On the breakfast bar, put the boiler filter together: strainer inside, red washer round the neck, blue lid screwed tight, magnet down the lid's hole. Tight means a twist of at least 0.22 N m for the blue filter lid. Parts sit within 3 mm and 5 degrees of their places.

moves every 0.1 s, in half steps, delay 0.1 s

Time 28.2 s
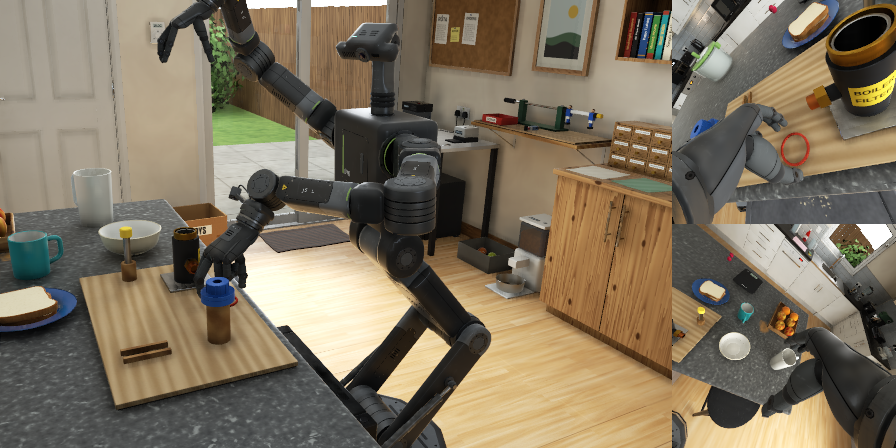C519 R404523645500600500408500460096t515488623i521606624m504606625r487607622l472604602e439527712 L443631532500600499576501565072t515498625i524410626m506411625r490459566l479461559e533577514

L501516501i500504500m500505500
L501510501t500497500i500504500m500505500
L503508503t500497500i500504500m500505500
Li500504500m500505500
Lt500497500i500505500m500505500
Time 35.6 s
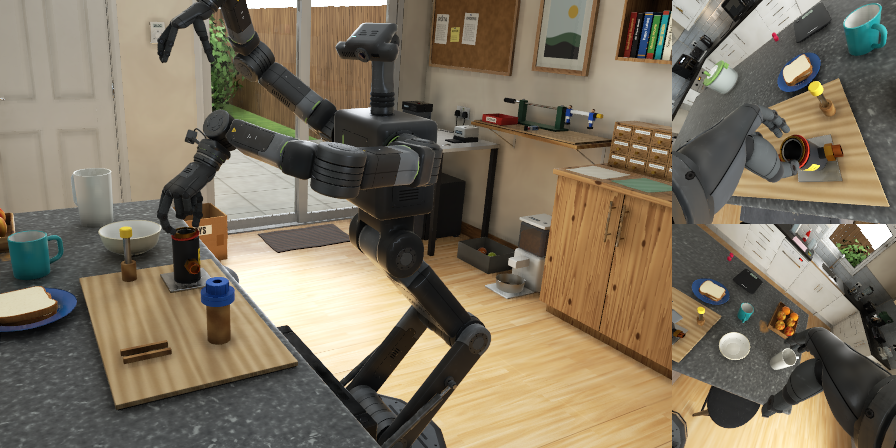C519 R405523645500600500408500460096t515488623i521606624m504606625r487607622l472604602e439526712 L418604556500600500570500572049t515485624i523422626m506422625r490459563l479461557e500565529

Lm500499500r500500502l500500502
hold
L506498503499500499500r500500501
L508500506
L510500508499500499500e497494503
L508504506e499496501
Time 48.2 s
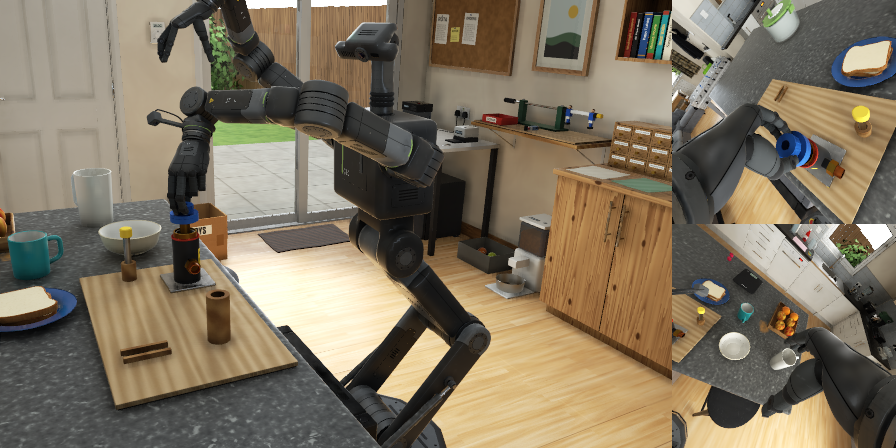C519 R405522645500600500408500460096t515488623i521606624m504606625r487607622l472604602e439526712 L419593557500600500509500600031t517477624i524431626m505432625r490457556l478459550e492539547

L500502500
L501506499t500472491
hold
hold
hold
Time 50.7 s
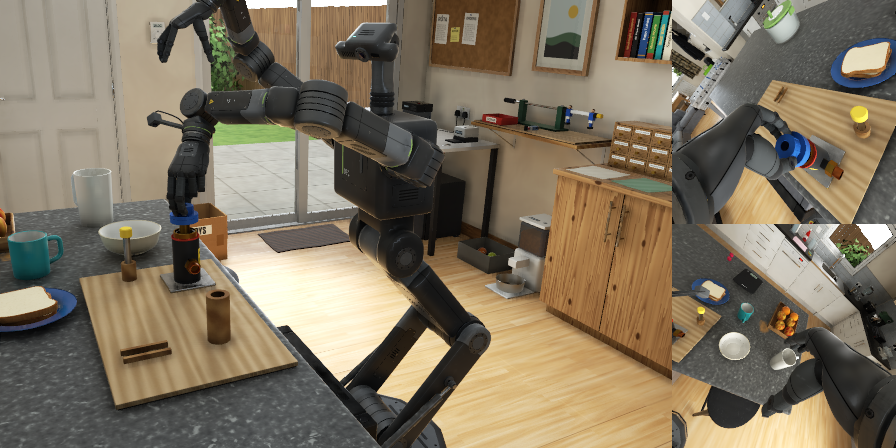C519 R404523645500600500408500460096t515488623i521606624m504606625r487607622l472604602e439526712 L418593557500600499509501600031t514478624i524431625m505432625r490457556l478459550e491539547

hold
hold
hold
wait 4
L503510500
L503522500501500501500t503471491m501513495
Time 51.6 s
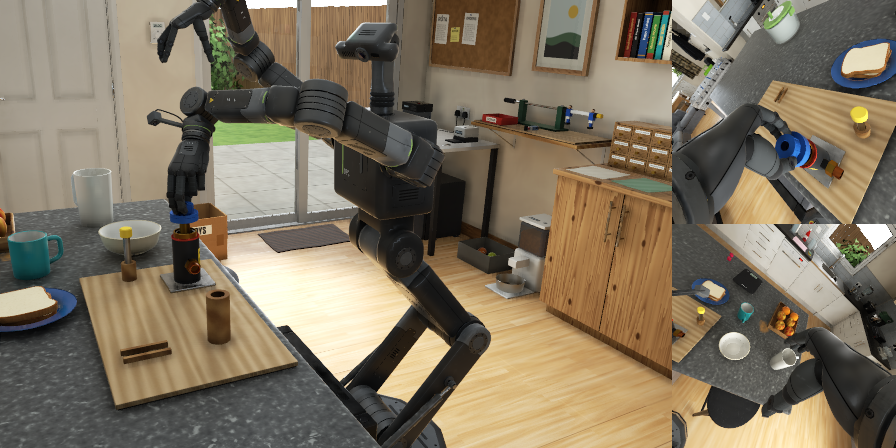C519 R404523645500600500408500460096t515488623i521606624m504606625r487607622l472604602e439526712 L418594557500600499509501600031t514478624i524431625m505432625r490457556l478459550e491539547

L504528499
L503522497
L503514500
L501510501
L503508500
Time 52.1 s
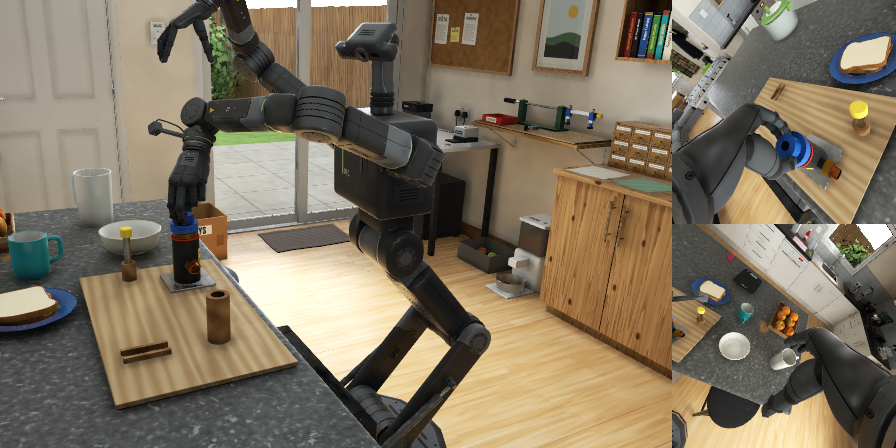C519 R404523645500600500408500460096t515488623i521606624m504606625r487607622l472604602e439526712 L418599557499600500509501600032t514478624i524431625m507432625r490457556l478459550e491542546

L503506500
L503506500
hold
hold
L504502499
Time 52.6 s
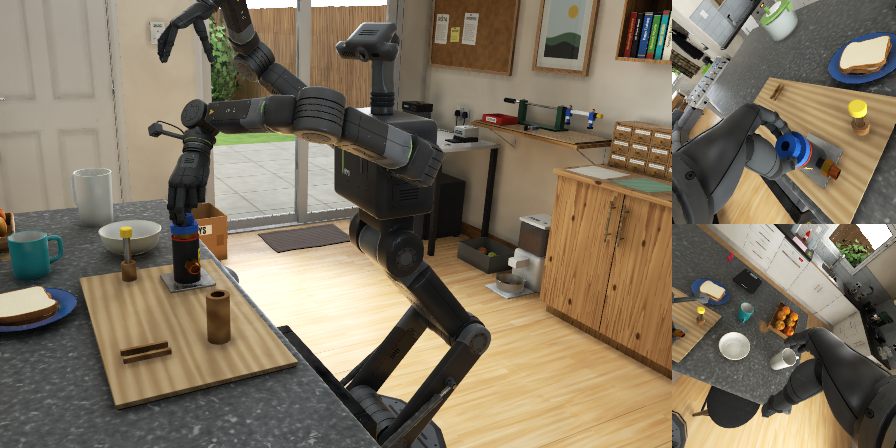C519 R404523645500600500408500460096t515488623i521606624m504606625r487607622l472604602e439526712 L418600557499600499509501600032t514478624i524431625m507432625r490457556l478459550e490542546

L504500499e501496501
L504500496e504496499
Le503496500
L506502497t504470491m499513496
L503500500
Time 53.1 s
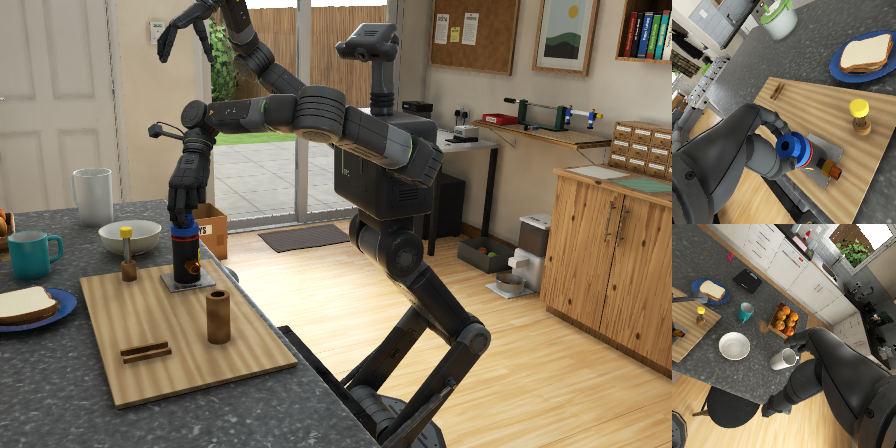C519 R404523645500600500408500460096t515488623i521606624m504606625r487607622l472604602e439527712 L418600557499600500509501600032t514478624i524431625m507431625r490457556l478459550e491541546

L503500500
L503502500
hold
L501502499
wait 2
L501504499500516500500
L501504499500538500500
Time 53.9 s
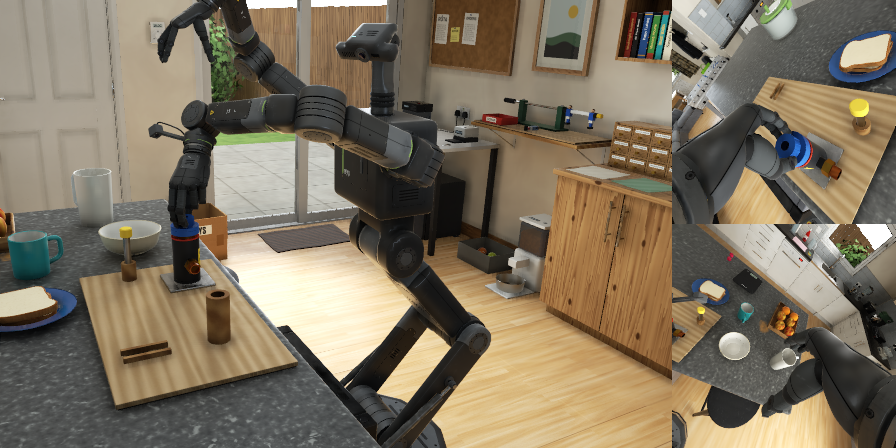C519 R405523645500600500408500460096t515488623i521606624m504606625r487607622l472604602e439527712 L418600557499600500509500600031t515478624i524431625m506431625r490457556l478459550e491541546

L501504499500572500500
L503504500500600500500e567506434
L503504500501616501500
L503504500501620501500e578528429
L503504500500614500500
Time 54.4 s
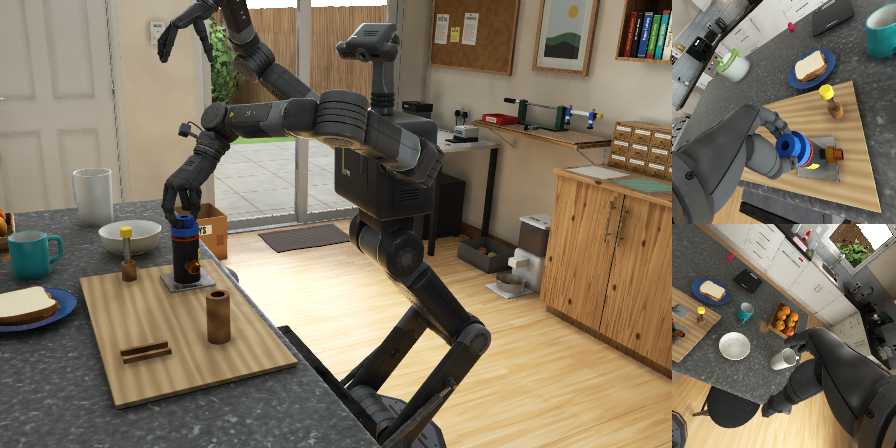C519 R405523645500600500408500460096t515488623i521606624m504606625r487607622l472604602e439527712 L418601557499600501574500568031t516478624i524431625m506432625r490457556l478459550e507544530

L504504502500608500500
L504504502501604501500
L504504502501598501500e524546473
L504504502501596501500
L504502502500596500500e485572489
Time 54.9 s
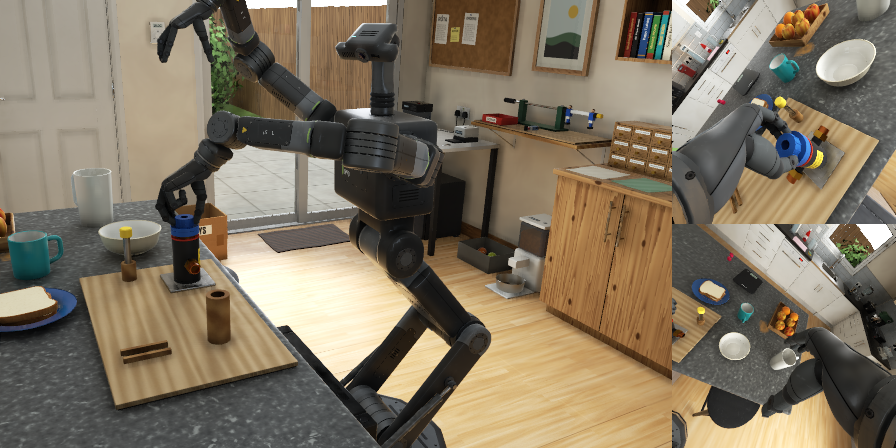C519 R404523645500600500408500460096t515488623i521606624m504606625r487607622l472604602e439527712 L418601557500600501599500485031t516477624i524431626m506431625r490457556l478459550e515555522

L504502502500596500500e463590501
L504504502501584501500
L504504502501566501500
L504502502500540500500
hold
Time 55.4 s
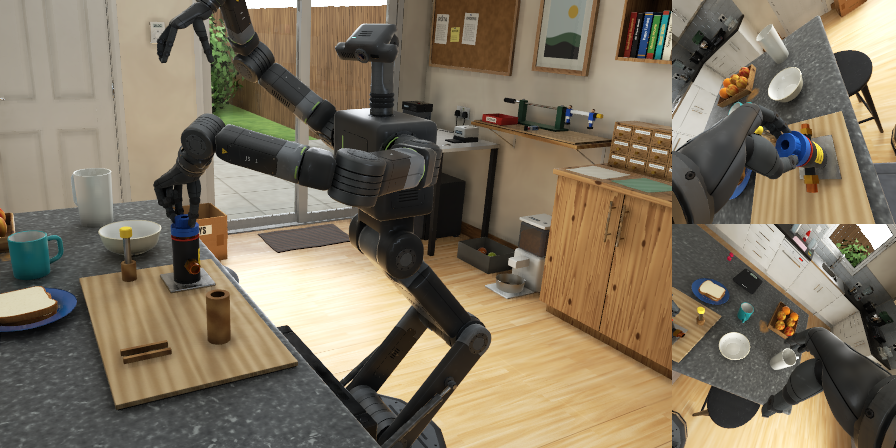C519 R404523645500600500408500460096t515488623i521606624m504606625r487607622l472604602e439527712 L418601557500600501571501429031t517477624i524431626m506431625r490457556l478459550e508567523

L506502500501506499500
hold
Lt501472491i498516496
L503498500500500500500
hold
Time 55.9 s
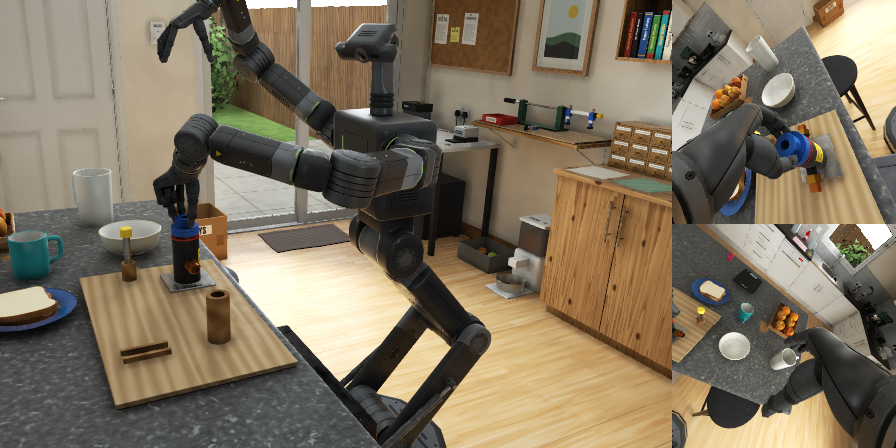C519 R404523645500600500408500460096t515488623i521606624m504606625r487607622l472604602e439527712 L419601557500600502565501424031t516477624i524430626m506431625r490457556l478459550e506568524

hold
L503498500
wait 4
Lt501475492i498515496m500512496
Lt500488497i499507498m500506498
Lt500501500i500499500m500499500
Lt500501500
Lt500502500i500498500m500498500
Lt500502500i500498500m500498500
L501498501t500504500i500497500m500497500
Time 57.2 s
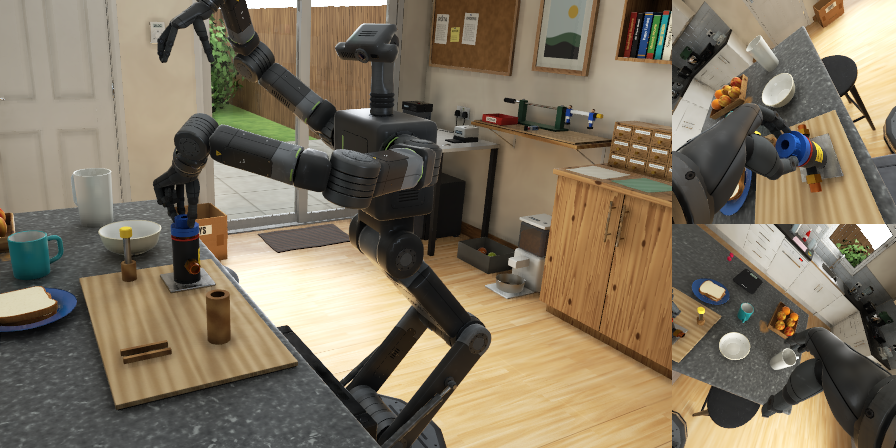C519 R404523645500600500408500460096t515488623i521606624m504606625r487607622l472604602e439527712 L419601557500600502565501424037t516480624i524427626m506428626r490457556l478459550e506568524

Lt500506500i500492500m500492500r500501504l501502502
Lt499505500i500494500l500502505
Lt499503500m501496500r500502507l500501504
Li500500499r500501503l500501506
L504500502499488501500r500500502
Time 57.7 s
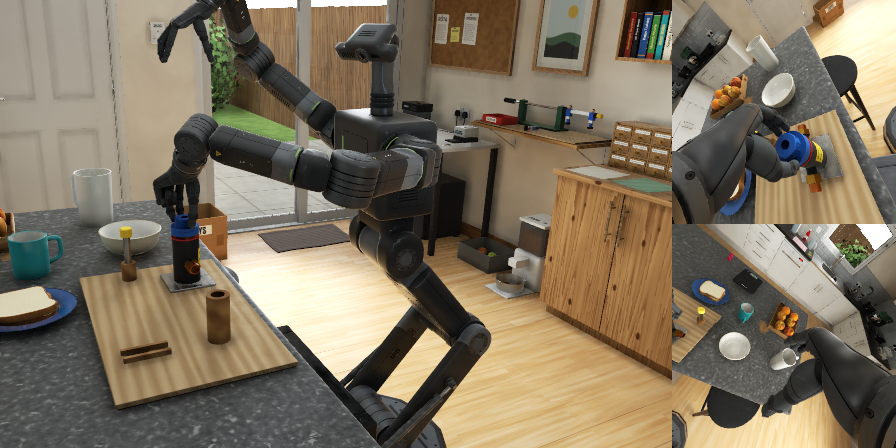C519 R404523645500600500408500460096t515488623i521606624m504606625r487607622l472604602e439527712 L419601557501600502565501424049t515485624i524421626m506421626r490459561l478460555e506568524

L506502500497472506500r500500502l501501504
L506500500497448506500t500499500
L504498502497424503500r500500502
L503498503500410500500r500500502
L501498504501406501500m500501499r500500502e516458499
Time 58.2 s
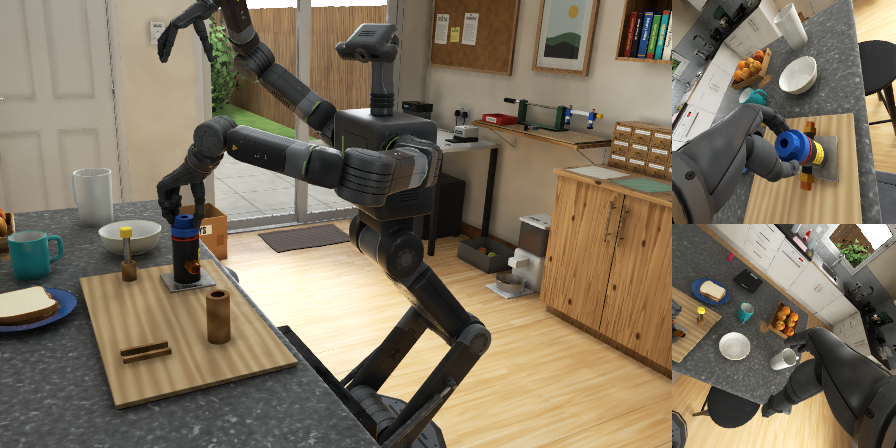C519 R405522645500600500408500460096t515488623i521606624m504606625r487607622l472604602e439527712 L419601557498600499593501463049t515485624i524422625m507421626r490459564l479461559e514564520

L500498503500406500500
L501498501500396500500e471478518
L500498503500388500500
L500498503499380501500m499501500
L500496503499380501500e422464560
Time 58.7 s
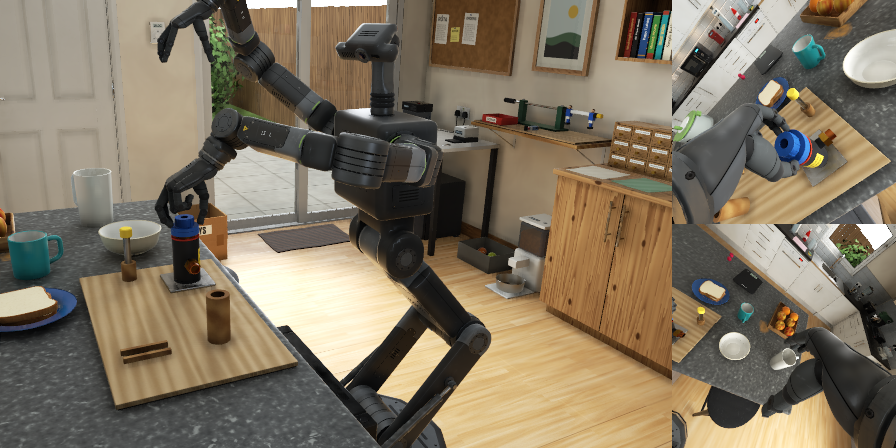C519 R405522645500600500408500460096t515488623i521606624m504606625r487607622l472604602e439527712 L419601557499600498591501541048t515485624i524422625m507421625r490459565l479461559e510559523

L500498503500378500500
L501498501500380500500e417474578
L503502503499400499500m501500500e431470576
L503502500499428499500e457458563
L503504500500472497500e487464533
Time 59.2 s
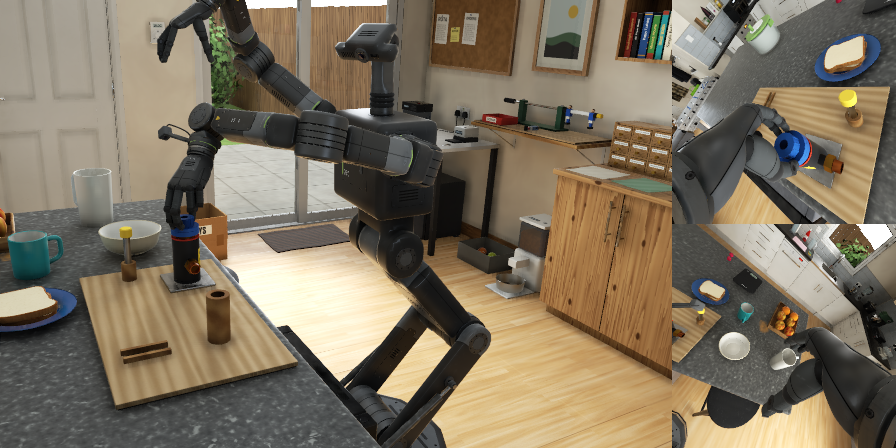C519 R404523645500600500408500460096t515488623i521606624m504606625r487607622l472604602e439527712 L419602557501600498516502599048t514485624i524422625m506422625r490459566l479461559e490549542

L503508500501512499500
L503508500501556499500e534494466
L504508499501592499500e558512436
L504508499501614499500t501500500e577522421
L503508500500620500500i500501501m500500501e581532423
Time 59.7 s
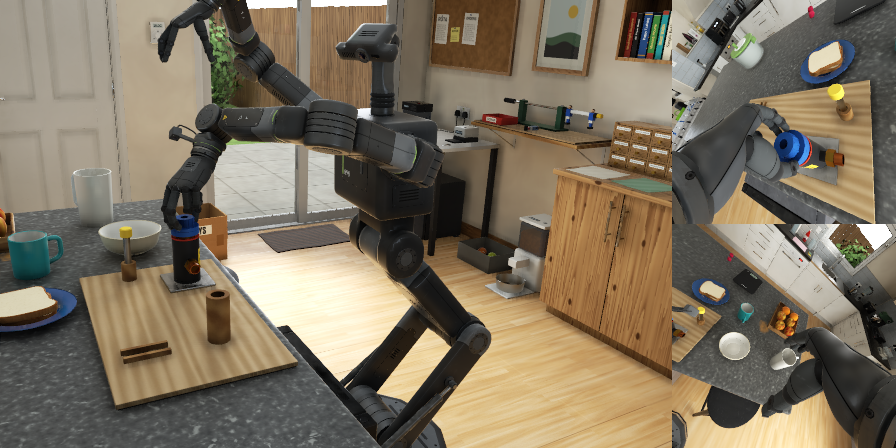C519 R405522645500600500408500460096t515488623i521606624m504606625r487607622l472604602e439527712 L419602557501600497552502585049t515485624i524421625m506422625r490459566l479461559e496547538

L503508500500620500500t501499500e580534433
L504508502501616499500i499501501e571540444
L504508502501610499500e556542457
L503508500501602501500e535542470
L503508500501596501500
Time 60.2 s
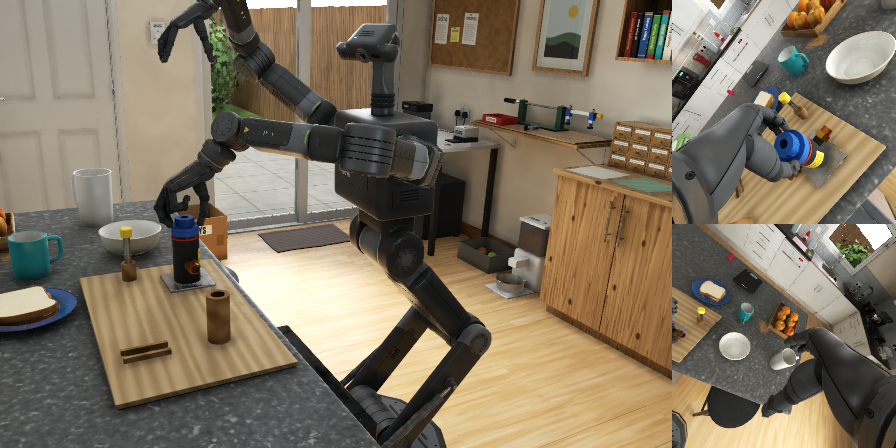C519 R405523645500600500408500460096t515488623i521606624m504606625r487607622l472604602e439527712 L419602557498600498600502497049t516485624i523421626m506422625r490459566l479461559e514556522

L503508500501594499500i500501499
L501508501501594499500t500499500e476568500
L501506501500588500500i500502499e460574510
L503502500500572500500t499499501
L504498502500542500500e475530512
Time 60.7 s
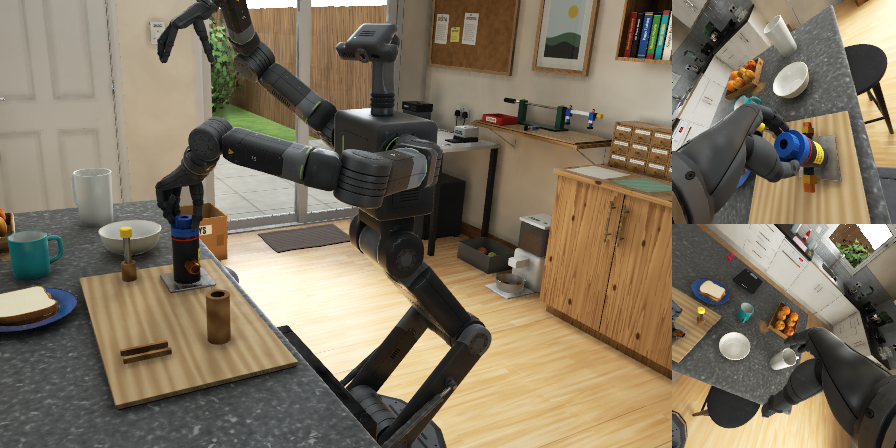C519 R404522645500600500408500460096t515488623i521606624m504606625r487607622l472604602e439526712 L419602557498600500572502431049t516485624i523422625m506422625r490459566l479461559e509569522

L504496502500504500500t499498500
L504494502500466500500i501501500
L503496500500432500500i501500500
L504496502500412500500
L503496503501404501500t501500500e519464494
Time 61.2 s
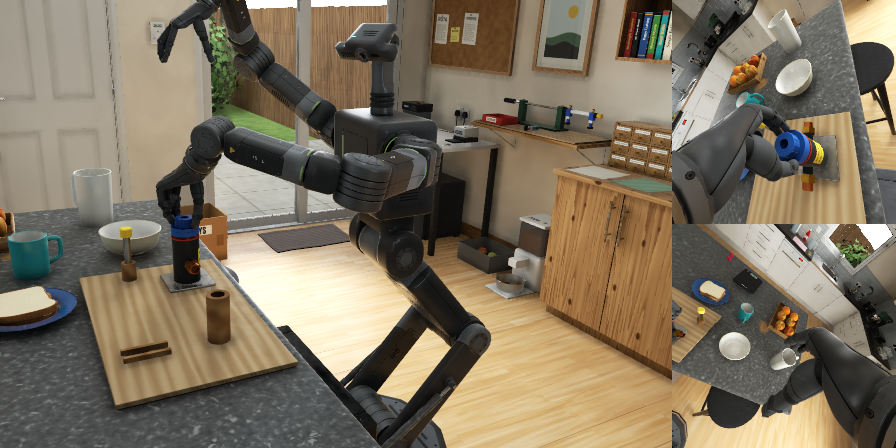C519 R405522645500600500408500460096t515488623i521606624m504606625r487607622l472604602e439527712 L419601557498600499591501458047t514483624i524423625m507421626r490459566l479461559e513567520

L500498503501402501500t501501500i500499500e504454504
L500498500500398500500m500502499
L500498503500394500500t500501500e463454528
L500498503500388500500
L500496503499382501500
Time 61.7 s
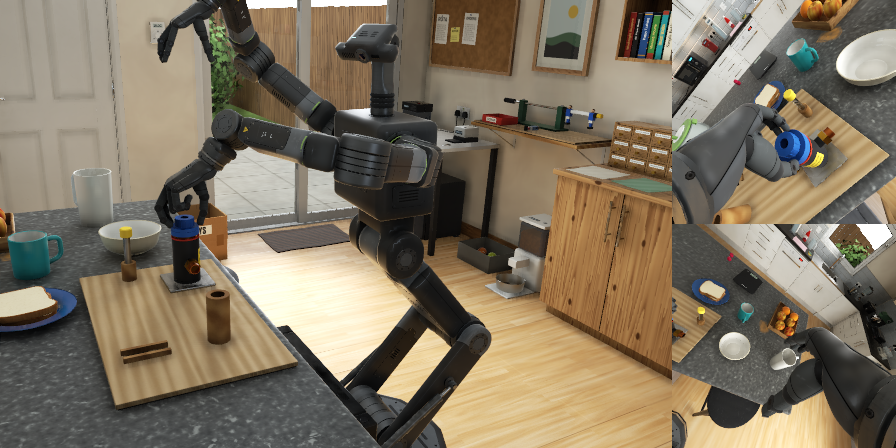C519 R405522645500600500408500460096t515488623i521606624m504606625r487607622l472604602e439527712 L419601557500600498590501543048t515485624i524422625m507422625r490459566l479461559e508557525

L500496503500380500500
L500498503500378500500e416480574
L501500501500390500500e424474577
L503502503499418499500e447466567
L504504502499454499500e474464546
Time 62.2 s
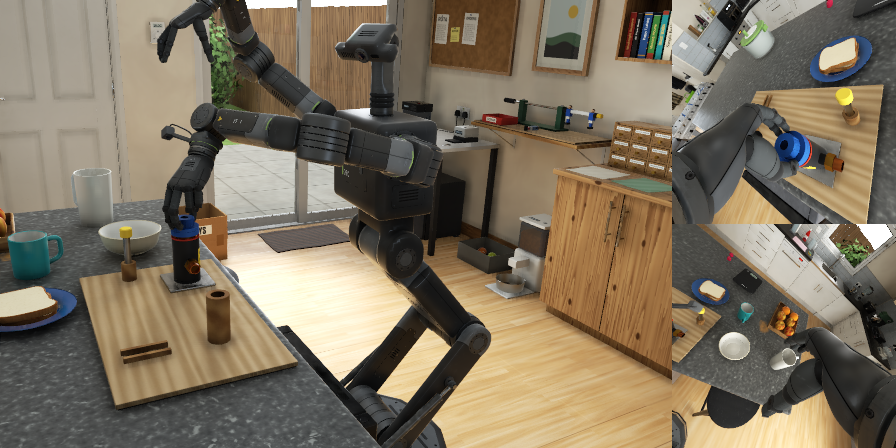C519 R404523645500600500408500460096t515488623i521606624m504606625r487607622l472604602e439527712 L418601557501600498520502598048t514485624i524422625m507422625r490459566l479461559e491550541

L503508500500496500500e501474513
L503508500501538499500e524486481
L504508499501580499500t502500500e549504447
L504508499501608499500
L504508499501620499500t501500500
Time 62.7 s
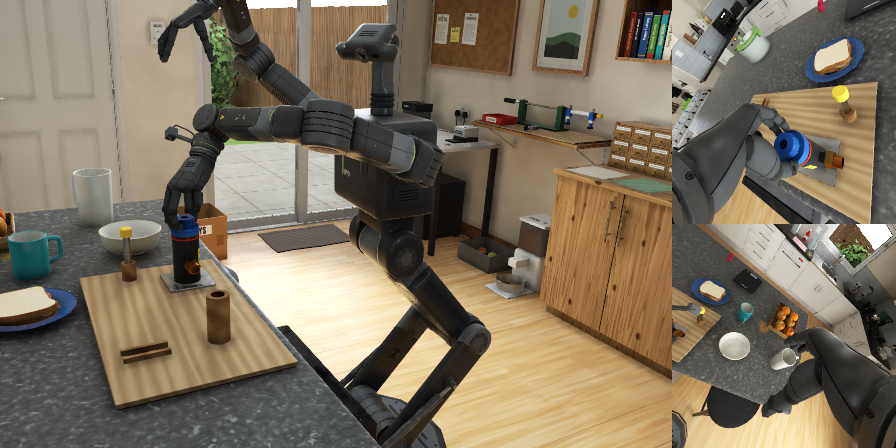C519 R405522646500600500408500460096t515488623i521606624m504606625r487607622l472604602e439527712 L419602557500600498546502589048t515485624i524422625m506422625r490459566l479461559e495547539

L503508500500620500500i499500501m500499501
L503508500500618500500e575538440
L504508502500612500500e557538456
L503508500500604500500t499500500e541538468
L503508500501598501500i500501500
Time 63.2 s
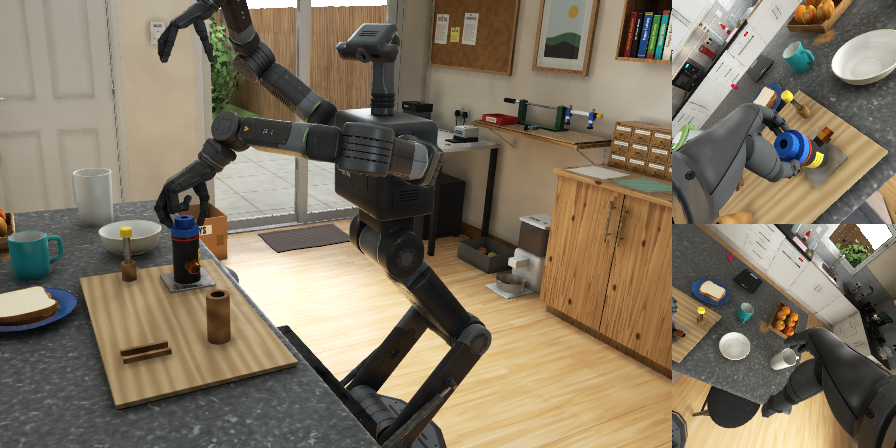C519 R405522645500600500408500460096t515488623i521606624m504606625r487607622l472604602e439527712 L419602557499600498599501511049t516485624i523421626m506422625r490459566l479461559e512554524

L503508500503594500500
L503508500501594499500e490540498
L501506499500592500500e471532507
L503504500500578500500t499500501
L503500500500556500500t499500501
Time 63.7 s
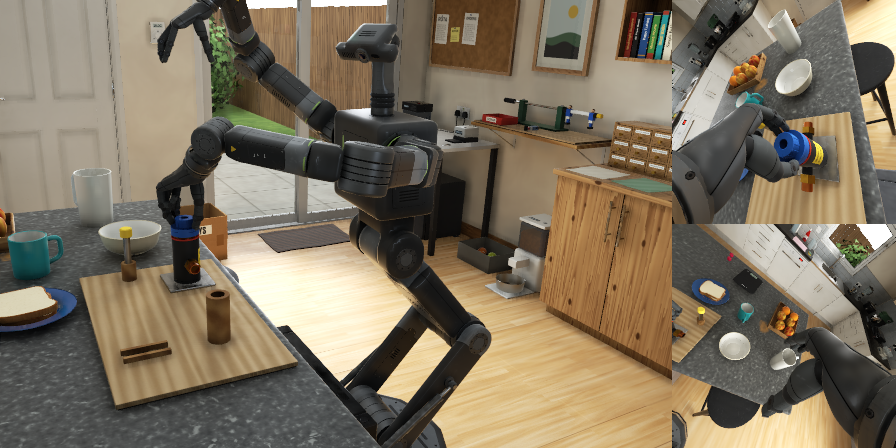C519 R404523645500600500408500460096t515488623i521606624m504606625r487607622l472604602e439527712 L419602557498600500575501434049t515485624i523421626m506422625r490459566l479461559e511563522

L503496500500520500500
L503494500500482500500i500501499
L503494500501448501500e534458490
L504496502501426501500e538432495
L503496503499414501500i500499500
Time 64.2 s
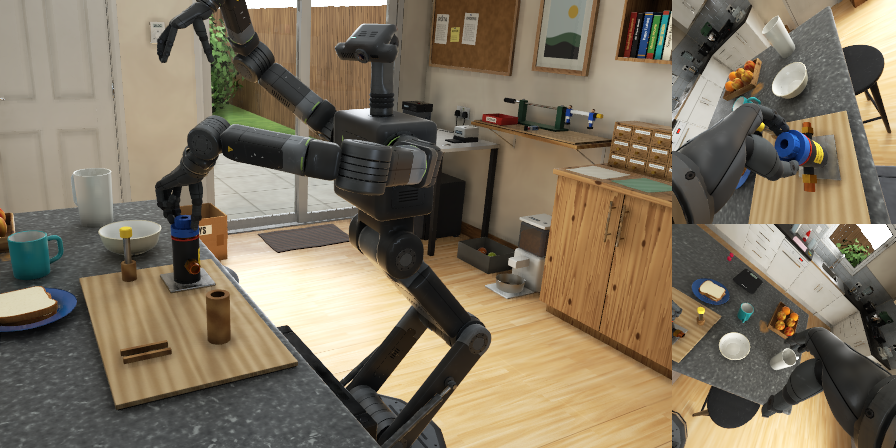C519 R405523645500600500408500460096t515488623i521606624m504606625r487607622l472604602e439527712 L419601557498600499587501450048t514485625i523422625m506421626r490459566l479461559e514557522

L501496504500412500500t501500499
L500498503501410501500m500502499
L500498503501408501500
L500498503500402500500m500501500
L500496503500396500500m500501500
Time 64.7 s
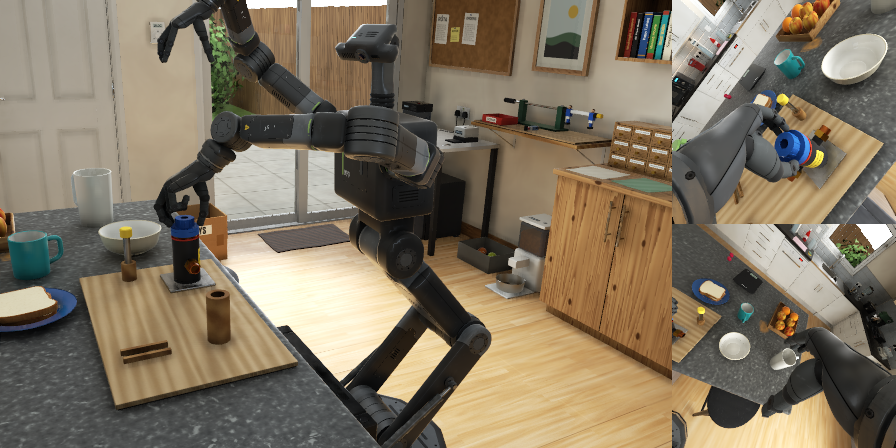C519 R404523645500600500408500460096t515488623i521606624m504606625r487607622l472604602e439527712 L419602557499600498597501526048t515485624i523422625m506421625r490459566l479461559e513545527

L500496500499388501500
L500498500500382500500e422468574
L500498503500378500500
L500498503500388500500
L503502503499416499500
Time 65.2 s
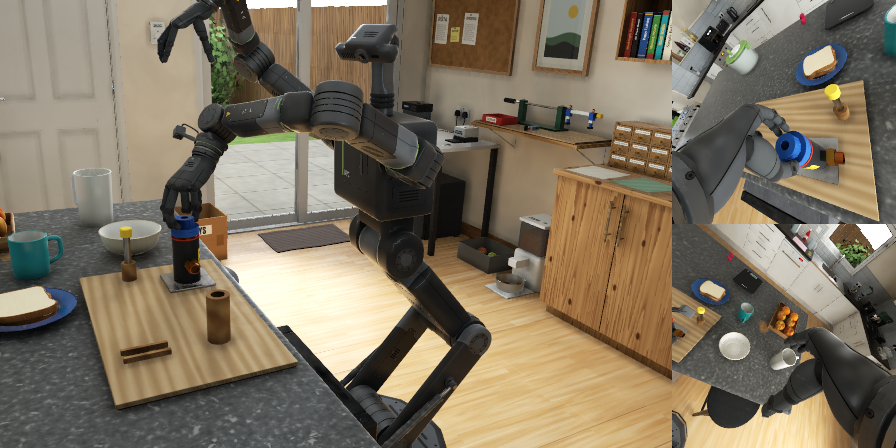C519 R404523645500600500408500460096t515488623i521606624m504606625r487607622l472604602e439527712 L419601557500600498541502591048t515485624i523422625m506422625r490459566l479461559e499539540

L504504502500446497500e461506541
L504502502500474500500
L503500500
hold
hold
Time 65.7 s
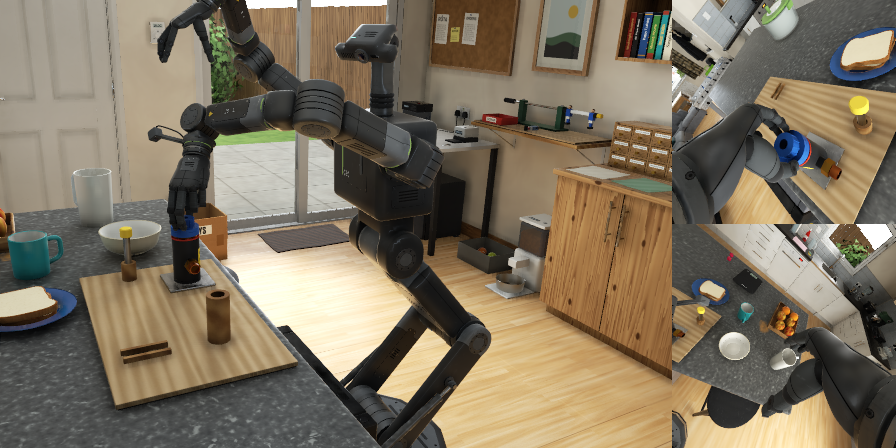C519 R405523645500600500408500460096t515488623i521606624m504606625r487607622l472604602e439527712 L419602557501600498509502600049t515485624i523422625m506421625r490459566l479461559e490539549

L503504500501516499500t500499501
L504506499503536497500
L503506497501572499500
L503506497503600500500e567502431
L504506499503616500500t500499500
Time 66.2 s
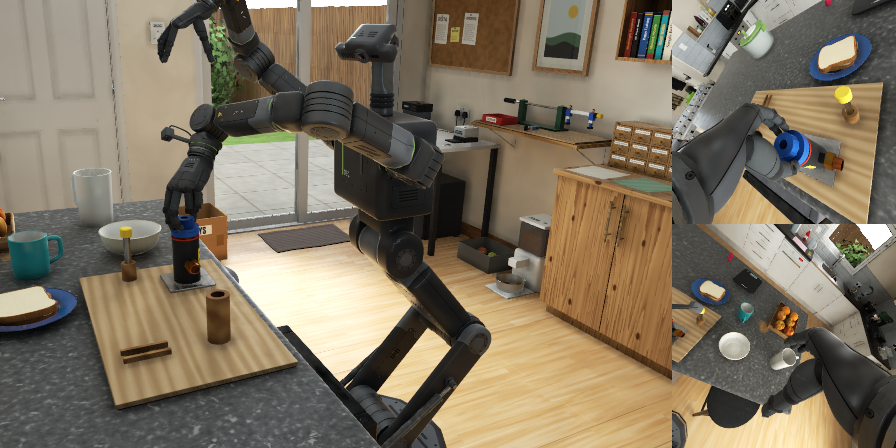C519 R404523646500600500408500460096t515488623i521606624m504606625r487607622l472604602e439527712 L418602557501600498541502591049t515485625i523421625m506422625r490459566l479461559e494539544

L504506499503620500500i501500501
L504506499501616501500e573538431
L504506499501610501500
L503506500501602501500t499499499i500501500
L503506500501596501500
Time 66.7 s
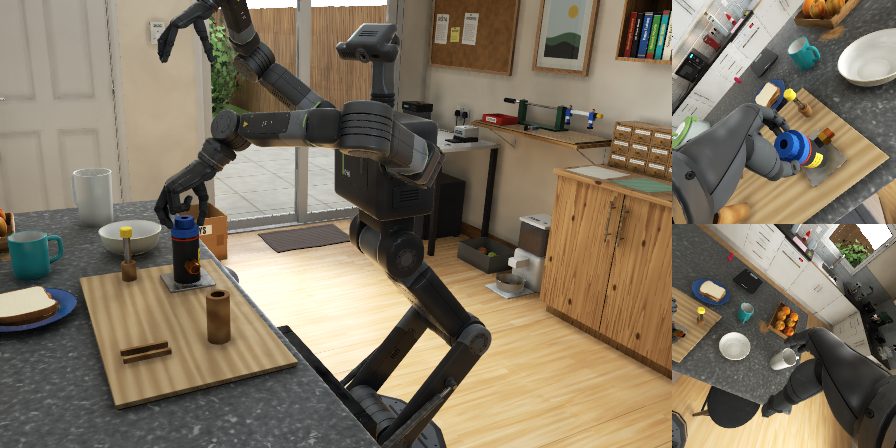C519 R405523645500600500408500460096t515488623i521606624m504606625r487607622l472604602e439527712 L419602557499600499599501510049t516485625i524421626m506421625r490459566l479461559e514548525

L503506500501592501500t499499499
L503504500501592501500m500500501e491570484
Re500500500 L501504499500592500500t500498500e472588493
L501504499500584500500e463582504
L503500500501568499500
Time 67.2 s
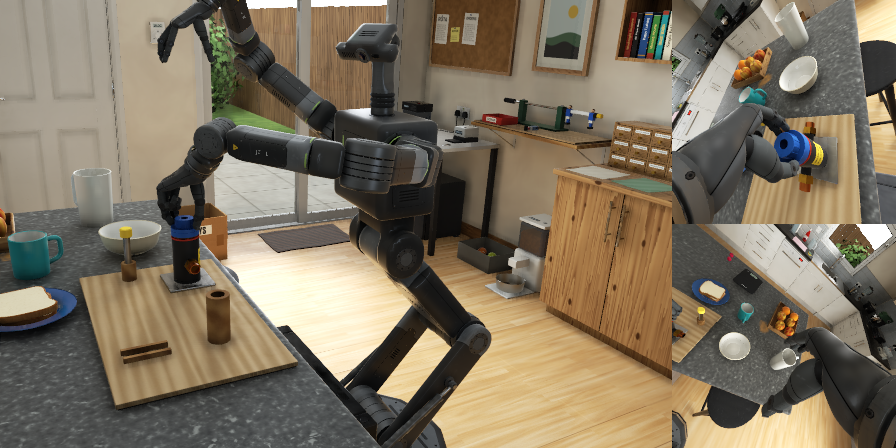C519 R405523645500600500408500460096t515488623i521606624m504606625r487607622l472604602e439527712 L419602557498600500579501439049t515485624i524421626m506422625r490459566l479461559e511565522

L503496500501538499500
L503494500500500500500t499498500
L503492500500462500500i499501499
L504494502500432500500
L504496502500414500500t500500501
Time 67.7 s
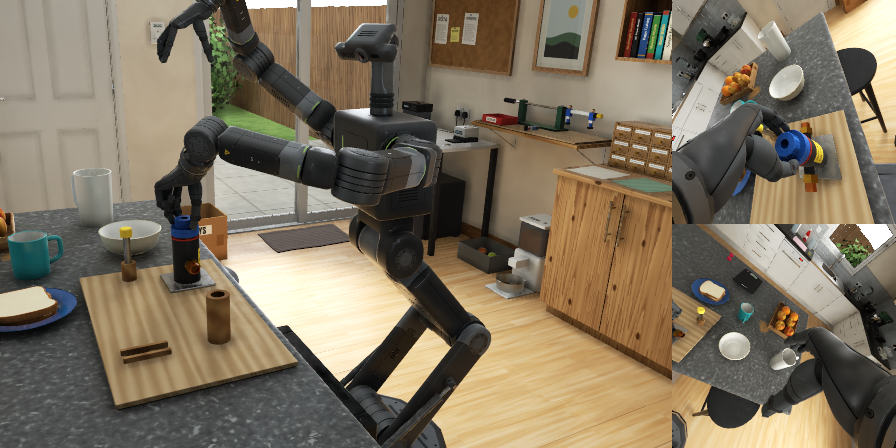C519 R405522645500600500408500460096t515488623i521606624m504606625r487607622l472604602e439527712 L419601557499600500583501445047t515483624i523423625m506421626r490459566l479461559e512565521

L503496503499406501500t500501500i500499500
L500496503500404500500m500501499e502450509
L500496503500402500500e486442521
L500498503500396500500
L500498503499390499500
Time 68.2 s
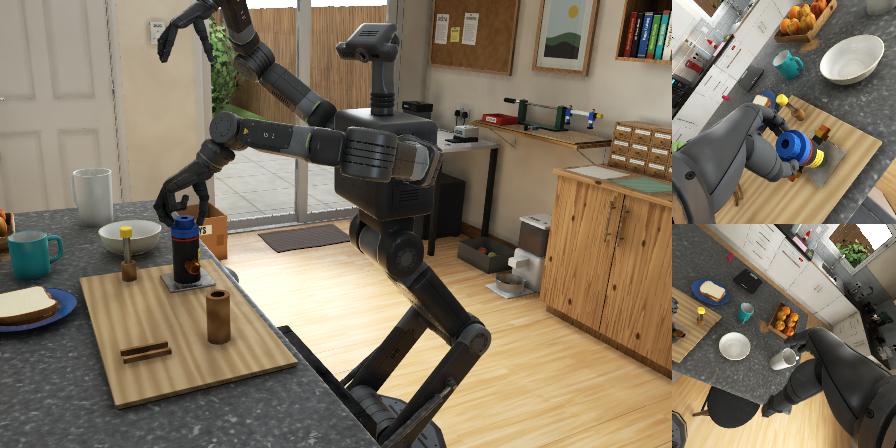C519 R404523645500600500408500460096t515488623i521606624m504606625r487607622l472604602e439527712 L419601557500600499597501525048t515484624i523422625m506422625r490459566l479461559e512553524

L499496501499386499500e429462556
L500496500499382499500
L501498501497380500500e416476577
L503502503499388499500
L503502503499414499500
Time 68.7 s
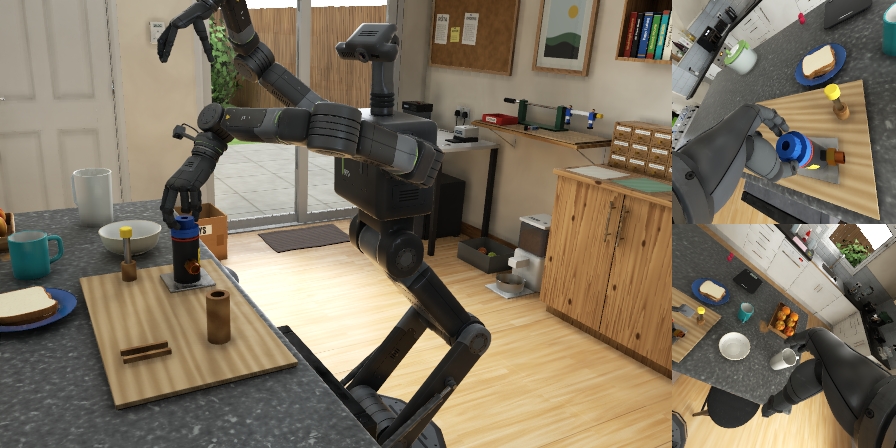C519 R404523645500600500408500460096t515488623i521606624m504606625r487607622l472604602e439527712 L418601557501600498534501594048t515484624i523422625m506422625r490459566l479461559e494547539

L504506502500448497500
L503508500500494500500
L503506500500534500500e518498481
L504506499501576499500
L504506499501604499500
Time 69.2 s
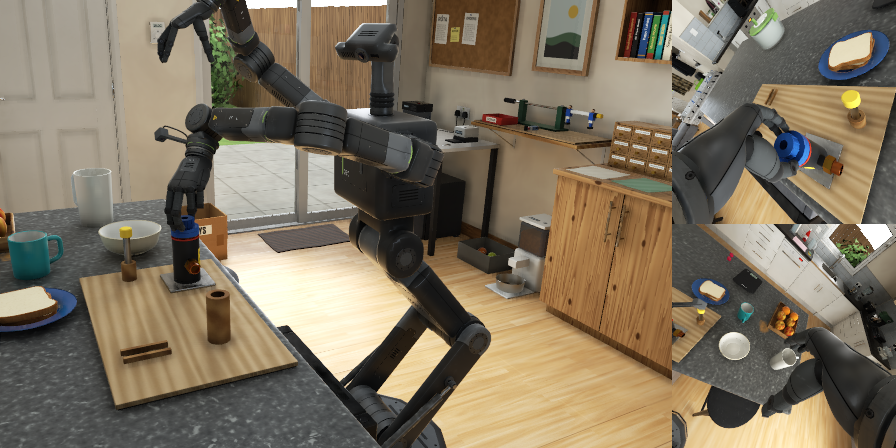C519 R405522645500600500408500460096t515488623i521606624m504606625r487607622l472604602e439527712 L419602557501600498535502594048t515484624i523422625m506422625r490459566l479461559e494547539

L504506499503618500500t501501501i501500501
L503506500503620500500m500499501
L506506500501618501500
L504506502501614501500t499500500
L503506500501606501500i500501500e545536467
